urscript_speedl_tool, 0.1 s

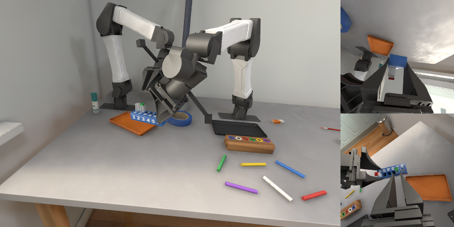R -73 175 553, -23 67 -71, -90 13 42, 16. L -6 251 475, -62 74 26, -37 2 -93, 40. Camera 361, 3 44 90, 100 -7 0

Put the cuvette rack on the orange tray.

speedl(in_tool([0.172, 0.119, 0.048, -0.29, 0.12, 0.68]), a=5) # right
rq_move(153) # right
speedl(in_tool([0.000, 0.000, 0.000, 0.00, 0.00, 0.00]), a=5) # left
rq_move(154) # left
